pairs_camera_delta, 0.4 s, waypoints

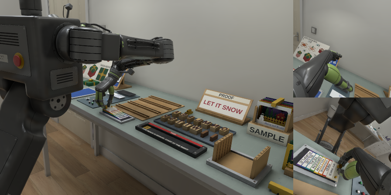R -198 37 1096, -4 96 29, -75 17 -64, 12, tips 16 32 124, 23 60 125, 7 58 125, -10 43 56, -22 42 51. L -263 -330 1220, 84 49 24, -7 53 -84, 96, tips 15 12 123, 21 -106 124, 4 -106 125, -13 -107 122, -28 -104 102. Base. Camera 1229, 4 -95 -30

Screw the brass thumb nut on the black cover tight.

R: position x=-1 y=+0 z=+1 rotation rx=+1.4 ry=-47.6 rz=-14.8 grip=+6 thumb thumb_x=-1 thumb_y=-1 thumb_z=+0 index index_x=+0 index_y=+3 index_z=+0 middle middle_x=+0 middle_y=+6 middle_z=+0 ring ring_x=+0 ring_y=-1 ring_z=+4 little little_x=+0 little_y=-1 little_z=+3 | L: position x=-1 y=+0 z=+1 | base forward=+0 left=+0 turn_left=+0.0
